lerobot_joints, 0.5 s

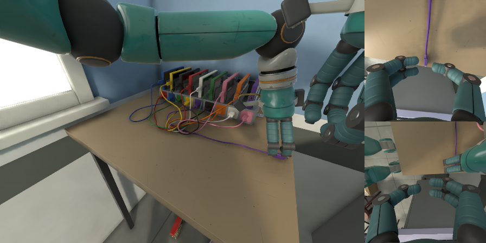R joints 83 39 -60 112 85 -100 92, 379 -43 158, 0 1 -100, 100 -7 0, 14, tips 0 -16 129, 12 15 131, -12 15 131. L joints 73 24 -59 73 75 -77 -118, 501 -41 31, -2 -30 -95, 100 6 -4, 23, tips 0 21 129, 12 -19 130, -12 -20 130. Torso joints 477. Base. Head 29 32. Camera 187 43 251, 74 40 -53, 48 -88 0
{"right_j1.pos": 83.3, "right_j2.pos": 39.2, "right_j3.pos": -60.2, "right_j4.pos": 112.0, "right_j5.pos": 84.9, "right_j6.pos": -99.8, "right_j7.pos": 91.7, "right_grip.pos": 11, "right_thumb_x.pos": 0.0, "right_thumb_y.pos": -16.4, "right_thumb_z.pos": 129.5, "right_index_x.pos": 11.5, "right_index_y.pos": 14.8, "right_index_z.pos": 130.6, "right_middle_x.pos": -11.5, "right_middle_y.pos": 14.9, "right_middle_z.pos": 130.8, "left_j1.pos": 73.3, "left_j2.pos": 23.5, "left_j3.pos": -59.2, "left_j4.pos": 73.2, "left_j5.pos": 75.2, "left_j6.pos": -77.1, "left_j7.pos": -117.9, "left_grip.pos": 18, "left_thumb_x.pos": 0.0, "left_thumb_y.pos": 20.7, "left_thumb_z.pos": 129.3, "left_index_x.pos": 11.5, "left_index_y.pos": -19.4, "left_index_z.pos": 130.5, "left_middle_x.pos": -11.5, "left_middle_y.pos": -19.8, "left_middle_z.pos": 130.3, "t1.pos": 476.8, "forward.pos": 0.0, "left.pos": 0.0, "turn_left.pos": 0.0, "pan.pos": 28.5, "tilt.pos": 32.2}

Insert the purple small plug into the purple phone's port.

{"right_j1.pos": 83.3, "right_j2.pos": 39.2, "right_j3.pos": -60.2, "right_j4.pos": 112.0, "right_j5.pos": 84.9, "right_j6.pos": -99.8, "right_j7.pos": 91.7, "right_grip.pos": 11, "right_thumb_x.pos": 0.0, "right_thumb_y.pos": -15.9, "right_thumb_z.pos": 129.6, "right_index_x.pos": 11.5, "right_index_y.pos": 14.7, "right_index_z.pos": 130.6, "right_middle_x.pos": -11.5, "right_middle_y.pos": 14.6, "right_middle_z.pos": 130.2, "left_j1.pos": 72.8, "left_j2.pos": 22.6, "left_j3.pos": -59.6, "left_j4.pos": 71.6, "left_j5.pos": 74.6, "left_j6.pos": -76.4, "left_j7.pos": -117.9, "left_grip.pos": 18, "left_thumb_x.pos": 0.0, "left_thumb_y.pos": 20.6, "left_thumb_z.pos": 129.2, "left_index_x.pos": 11.5, "left_index_y.pos": -19.5, "left_index_z.pos": 130.4, "left_middle_x.pos": -11.5, "left_middle_y.pos": -20.0, "left_middle_z.pos": 130.2, "t1.pos": 476.8, "forward.pos": 0.1, "left.pos": 0.0, "turn_left.pos": 0.0, "pan.pos": 28.6, "tilt.pos": 32.2}
